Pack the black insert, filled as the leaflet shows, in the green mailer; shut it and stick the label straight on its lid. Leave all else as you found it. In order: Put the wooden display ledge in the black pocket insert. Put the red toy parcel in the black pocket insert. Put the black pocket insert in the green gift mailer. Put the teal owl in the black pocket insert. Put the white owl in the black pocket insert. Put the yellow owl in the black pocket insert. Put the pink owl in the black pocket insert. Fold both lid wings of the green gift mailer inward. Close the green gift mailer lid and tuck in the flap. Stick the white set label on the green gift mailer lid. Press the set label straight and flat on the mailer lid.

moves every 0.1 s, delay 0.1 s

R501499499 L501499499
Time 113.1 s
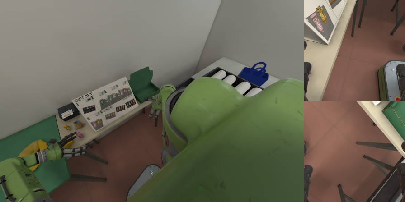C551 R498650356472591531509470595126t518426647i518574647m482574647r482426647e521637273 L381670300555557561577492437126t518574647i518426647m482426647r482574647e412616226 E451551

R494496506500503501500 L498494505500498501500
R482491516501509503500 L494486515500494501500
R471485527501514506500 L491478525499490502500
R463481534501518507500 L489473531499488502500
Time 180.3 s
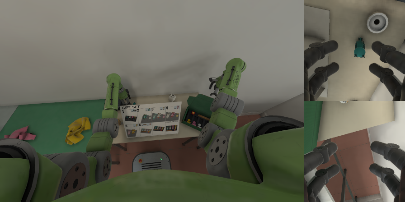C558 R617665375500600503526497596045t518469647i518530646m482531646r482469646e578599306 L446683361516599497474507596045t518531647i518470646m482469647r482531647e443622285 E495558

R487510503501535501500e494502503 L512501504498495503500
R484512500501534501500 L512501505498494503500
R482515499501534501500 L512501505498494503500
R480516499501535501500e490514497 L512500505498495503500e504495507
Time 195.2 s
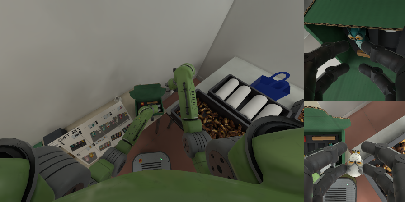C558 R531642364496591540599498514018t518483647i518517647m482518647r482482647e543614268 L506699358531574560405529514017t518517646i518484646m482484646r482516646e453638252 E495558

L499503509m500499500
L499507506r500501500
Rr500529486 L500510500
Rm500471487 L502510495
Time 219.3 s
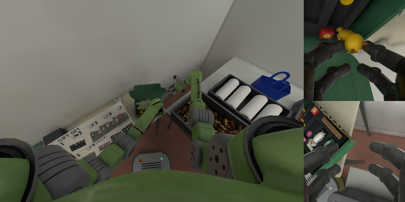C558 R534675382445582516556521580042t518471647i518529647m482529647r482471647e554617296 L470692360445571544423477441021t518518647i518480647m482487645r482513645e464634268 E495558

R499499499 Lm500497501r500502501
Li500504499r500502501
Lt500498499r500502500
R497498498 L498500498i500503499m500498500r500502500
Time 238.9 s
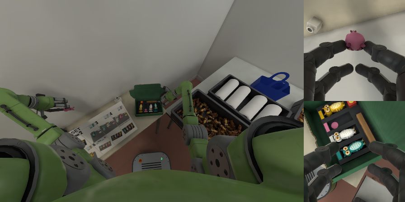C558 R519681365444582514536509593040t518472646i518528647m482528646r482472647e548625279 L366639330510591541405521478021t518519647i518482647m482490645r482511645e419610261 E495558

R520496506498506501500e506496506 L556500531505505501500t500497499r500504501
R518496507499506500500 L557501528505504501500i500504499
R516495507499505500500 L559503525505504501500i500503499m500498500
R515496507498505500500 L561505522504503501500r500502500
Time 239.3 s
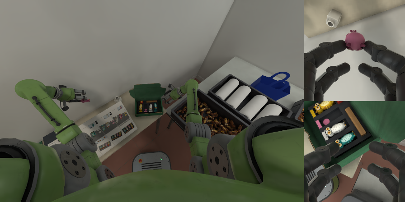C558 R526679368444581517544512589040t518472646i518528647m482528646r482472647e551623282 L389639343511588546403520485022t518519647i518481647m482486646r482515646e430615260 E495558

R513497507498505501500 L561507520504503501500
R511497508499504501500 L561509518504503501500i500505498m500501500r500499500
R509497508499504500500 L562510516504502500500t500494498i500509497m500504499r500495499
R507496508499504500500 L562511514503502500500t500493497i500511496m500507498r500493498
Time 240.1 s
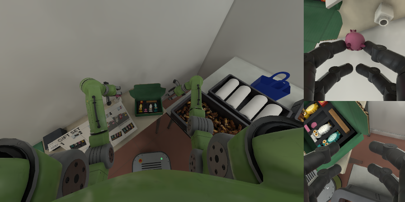C558 R533677376444581519553517583040t518472646i518528647m482528646r482472647e553621288 L440648358510584554402517492021t518518647i518482647m482491644r482510644e446624253 E495558

R501497509499503500500 L558525508503501501500t500495499i500506499m500497501
R499498508498503500500 L555531507503501501500t500496499r500502501
R499497508 L552536505504500501500i500505499m500498501r500502501
R499497507499502500500 L546543504504500502500t500497499m500498501r500502501
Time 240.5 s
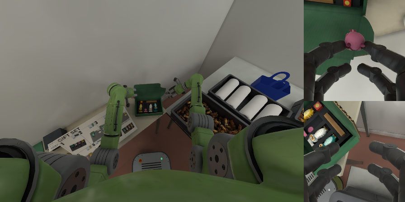C558 R534676380445581519557519580040t518472646i518528647m482528646r482472647e554619292 L464660362508582557401514494021t518518647i518481647m482488645r482513645e449629252 E495558

R498498505 L539548503504500502500i500504499m500497501r500502501
R498498504499501500500 L528552501503499502500t500498499
R499498502 L518552500503499501500r500502500
R499498500499500500500 L509545499503499501500i500503499
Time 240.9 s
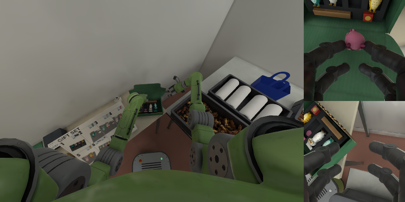C558 R533676382445582519558521579040t518472646i518528647m482528646r482472647e554618294 L479680364505580560401511493022t518519647i518481647m482485646r482515646e451634252 E495558

L502535499m500499500
L499519499t500496499i500506498m500502500r500499500
Lt500494498i500509497m500505498r500495499
R500499499 Lt500493498i500511496m500507498r500493498
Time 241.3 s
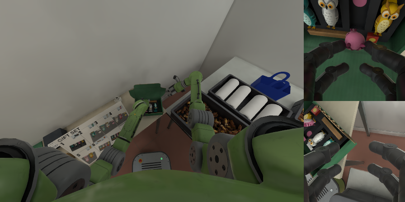C558 R533675382445582518558521579040t518472646i518528647m482528646r482472647e554617295 L480692364504578562401511493022t518519647i518481647m482486646r482516646e452636252 E495558

Li500509497m500504498r500495498
Lt500495498i500507498m500500499r500500499
Li500506499m500497501r500503501
R498499499 L498499499t500496499i500505499m500496502r500504502
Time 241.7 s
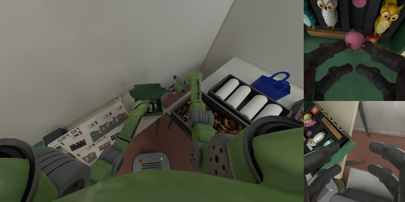C558 R533675382445582518558521579040t518472646i518528647m482528646r482472647e554617295 L480692364504578562401511493021t518519647i518482647m482490644r482511644e452636252 E495558

R498499498 Lm500497501r500503501
Lt500496499i500507498m500499500r500501500
L499500499i500506498
Lt500497499i500505498m500499500r500501500
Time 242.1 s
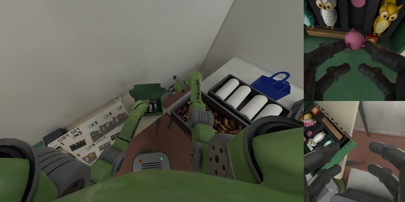C558 R533675382445582518558521579040t518472646i518528647m482528646r482472647e554617295 L480692364504578562401511492021t518518647i518481647m482487645r482514645e451636252 E495558

Lm500498501r500502501
L499502499500499500500t500498499i500504499
L498509499500497500500t500496499i500506498m500501500r500499500
L498514497500496500500t500495498i500507498
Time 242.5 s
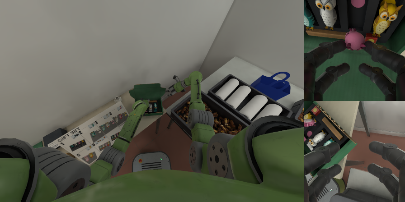C558 R533675382445582518558521579040t518472646i518528647m482528646r482472647e554617295 L479693364503578562401511491022t518519647i518481647m482486646r482515646e452636253 E495558

L499514494499496500500i500508497m500503499r500497499
L500513491i500507498r500498499
L502513490500499500500
L503515490t500493498i500510497m500504499r500497499
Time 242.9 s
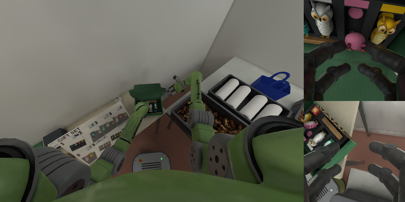C558 R533675382445582518558521579040t518472646i518528647m482528646r482472647e554617295 L479699362500579561401510487021t518519647i518482647m482488645r482513645e452637252 E495558

L503514493t500493498i500510497r500496499
L501511495t500502501i500496501m500494502r500505502
L500507496t500504502i500493502
Lt500505502i500493503
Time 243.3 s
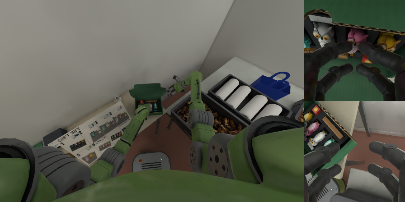C558 R533675382445582518558521579040t518472646i518528647m482528646r482472647e553617295 L481704360500579562401511487012t518514645i518487645m482488646r482513645e451638251 E495558

Lt500503502i500495502
Lt500503501i500499501m500499500
Li500501500
Lt500502500i500501499m500499500
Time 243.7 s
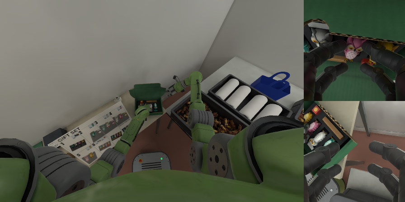C558 R533675382445582518558521579040t518472646i518528647m482528646r482472647e554617295 L481704359500579562401510487020t518518647i518482647m482483647r482517647e452638251 E495558

Lt500508500i500495499m500494500r500506500
Lt500511500i500493500m500492500r500508500
Lt500511500i500493500
hold
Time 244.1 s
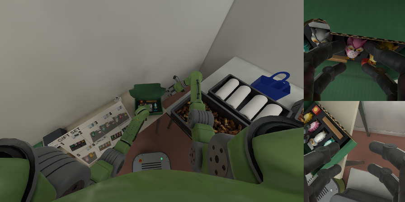C558 R533675382445582518558521579040t518472646i518528647m482528646r482472647e554617295 L481704359500579562401510487031t518525647i518478647m482478647r482522647e451638251 E495558

hold
Lt501503500
Lt501502500
Lt501501500
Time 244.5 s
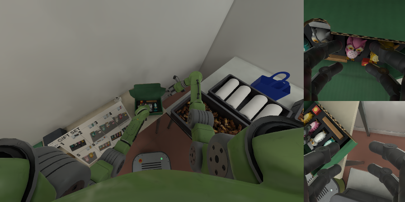C558 R533675382445582518558521579040t518472646i518528647m482528646r482472647e554617295 L481704359500579562401510487038t518529646i518475647m482475647r482525647e451638251 E495558

Lt500497500
L499499500t499496500
Lt499496500
L499499499
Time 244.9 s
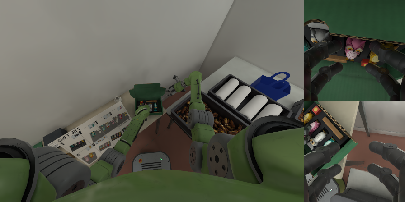C558 R533675382445582518558521579040t518472646i518528647m482528646r482472647e554617295 L480705359500579562401510487036t518527646i518475647m482475647r482525647e452638251 E495558

Lt500498500
L499499499t500498500
hold
hold
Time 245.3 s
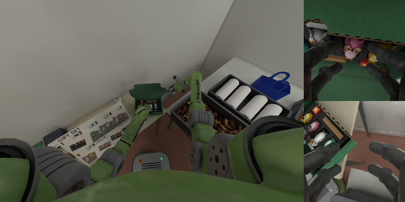C558 R533675382445582518558521579040t518472646i518528647m482528646r482472647e554617295 L480704359500579562401510487035t518525647i518475647m482475647r482525647e451638251 E495558

hold
hold
L500492499
L500484498
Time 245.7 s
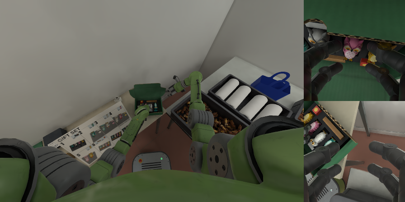C558 R533675382445582518558521579040t518472646i518528647m482528646r482472647e554617295 L480704359500579562401510487034t518525647i518475647m482475647r482525647e451638250 E495558

L501479496
L501479494
L500486495t500501500
hold
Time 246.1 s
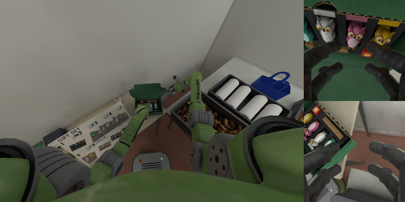C558 R533675382445582518558521579040t518472646i518528647m482528646r482472647e554617295 L481696358500579562401511487034t518524647i518475647m482475647r482525647e451637248 E495558

hold
hold
L494495502497488494500t500503500i500497500m500497500r500503500
R499498499 L489490504494476488500
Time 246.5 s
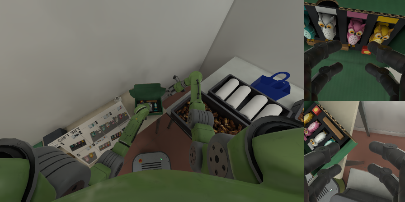C558 R533675382445582518558521579040t518472646i518528647m482528646r482472647e554617295 L480695358499580560403513481036t518526647i518475647m482475647r482525647e451636249 E495558

L486486506493470485500
L485486505493470485500
R500499498 L485483504494470485500
L485481503494469485500
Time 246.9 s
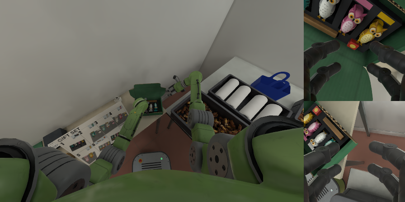C558 R533675382445582518558521579040t518472646i518528647m482528646r482472647e554617295 L474690360493586551425529441040t518528647i518472647m482472647r482528647e452633255 E495558

L485479502495469486500
R499499499500501500500 L484478502495469486500
L483477502496469486500
L482476502496469486500
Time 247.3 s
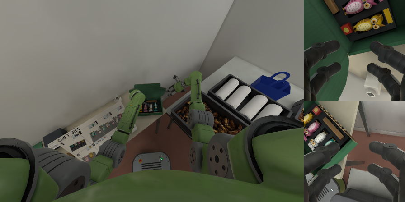C558 R533675382445582519559521578040t518472646i518528647m482528646r482472647e553617294 L467681361491591541465536414040t518528647i518472647m482472647r482528647e453629260 E495558

L481476502496469487500
L479475502497469487500
R500500499 L477476501497469486500
L476477501497469485500
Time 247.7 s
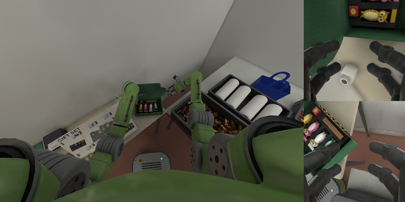C558 R533675382445582519559521578040t518472646i518528647m482528646r482472647e553617294 L459671362493594534513534407040t518528647i518472647m482472647r482528647e451623265 E495558

L474480503498469484500
L473484505498470483500
L472491508498472481500
L473498511497475479500
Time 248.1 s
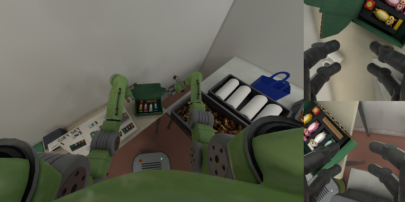C558 R533675382445582519559521578040t518472646i518528647m482528646r482472647e554617294 L448665364503596529558522422040t518528647i518472647m482472647r482528647e447618269 E495558

L476511516497479475500
R499500499 L481521520497485472500
R499500499500501499500 L486526520498495469500
R499499499 L491523516500502470500
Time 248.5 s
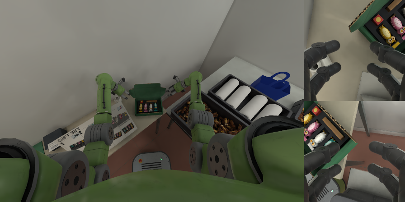C558 R533676382446582519559521578040t518472646i518528647m482528646r482472647e553618294 L441672372534590528576491436040t518528647i518472647m482472647r482528647e438616279 E495558

R500498499500500500500 L495513509502504480500
hold
hold
hold
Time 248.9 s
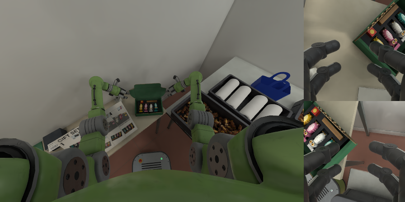C558 R534675382446582519559521578040t518472646i518528647m482528646r482472647e554617293 L441675374550582528571478433040t518528647i518472647m482472647r482528647e433616283 E495558

hold
hold
L501501499
hold
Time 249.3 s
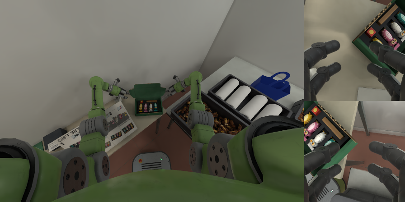C558 R533675382446582519559521578040t518472646i518528647m482528646r482472647e554617294 L441675374550582528571479433040t518528647i518472647m482472647r482528647e433616283 E495558

hold
hold
hold
R488499497500508500500 L512499499500492500500
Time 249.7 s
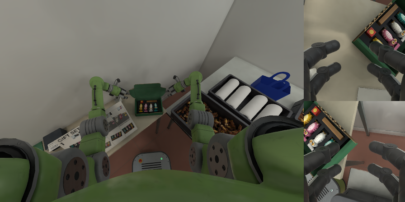C558 R533675382446582519559521578040t518472646i518528647m482528646r482472647e554617294 L441675374550582528571479433040t518528647i518472647m482472647r482528647e433616283 E495558

R476499497500516500500 L524499500500483500500
R470499495500519500500 L531499499500479500500
R472498495501521500500 L530498499501478500500e519512477
R477500495500525500500 L525499498501474500500e517513475
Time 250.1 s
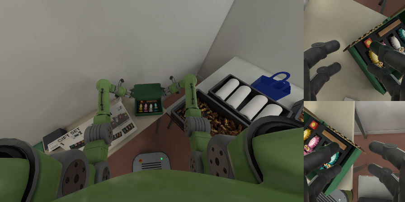C558 R523675381453582532577521560040t518472646i518528647m482528646r482472647e548621284 L452675375541582540587479455040t518528647i518472647m482472647r482528647e441620274 E495558

R482500495500530500500 L519500498500470500500
R486499495501533500500 L513500497500467500500
R489500494500534501500 L511499495500466499500
R490498493497533506500 L511498493499467494500
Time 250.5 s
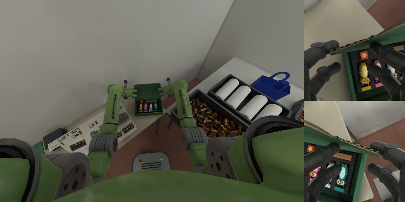C558 R517675380471582549596521520041t518473646i518530647m482528646r482472647e543624272 L457675374519582553598479498041t518528646i518470647m482472647r482528647e447623264 E495558

R490496492495531511500i500498500 L511496494497469488500
R489495492494529514500 L512495495496471484500i500503499
R487495492493526516500t501498501i500497500 L514495495496474484500t501501500
R485496493494520514500t501497501i500497499 L516495495497480486500
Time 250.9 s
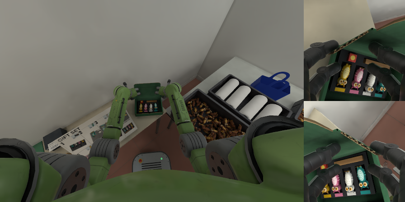C558 R513673377478582553590538478039t518475646i518530647m482528646r482472647e542622268 L462674373512582556584462538040t518526646i518470647m482472647r482528647e449622260 E495558

R483497494496514510500t501496501i500496499 L517496496498486490500t501503501i500504499
R482498495t501495501 L518498498499493495500
R483499497i500496499 L517499500t501504501
R489500498t500496501i500495499 L512500500i500506499
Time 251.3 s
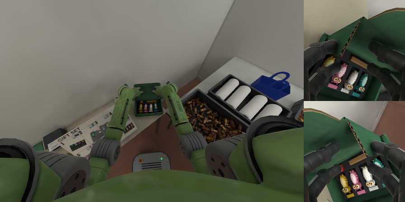C558 R506673376477582553583545466042t519472647i518530647m482528646r482472647e540622268 L469673372512582556575455549042t519527647i518469647m482472647r482528647e450621261 E495558

R497500499 L503500500500501500500
R510501500500498499500 L490501499500503501500i500507499
R520501502501495496500i500494499 L480501499501506504500
R523502504504487491500t500502499 L477502500502513509500t499499500
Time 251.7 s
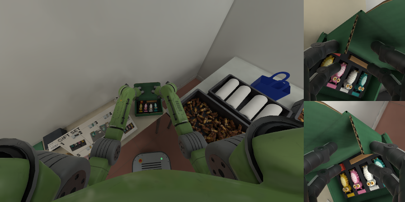C558 R509673376478582553585543469042t519469647i518527647m482528646r482472647e541622268 L466673372513582556578457546041t519530647i518473646m482472647r482528647e449621260 E495558

R520502504506480487500 L480502500503520513500i500504499
R515494499505482489500i500498499 L486494496503518512500
R510485492503489493500i500502500 L491485490502511508500t500499500i500499500
R508479486501495496500 L494479485i500497501
